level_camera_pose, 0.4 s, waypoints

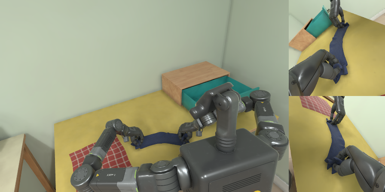R 164 841 777, -4 100 2, -89 -5 45, 1, tips 16 41 122, 21 57 125, 4 56 124, -13 52 122, -28 53 109. L -114 840 773, 4 100 2, -87 5 -49, 0, tips 16 -43 122, 22 -58 126, 4 -58 124, -13 -53 122, -28 -55 109. Base. Camera 857, -5 54 84, 100 9 0
R541710444496600502411495545001t500500500i500500500m500500500r500500500l500500500 L471710443504600502413505451000t500500500i500500500m500500500r500500500l500500500 B500500500

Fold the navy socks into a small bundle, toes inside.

R539706445497600502410496544000t503525488i499482493m500492497r500499500l500499500 L471711443504600502413504451000t503477489i499518493m500508497r500501500
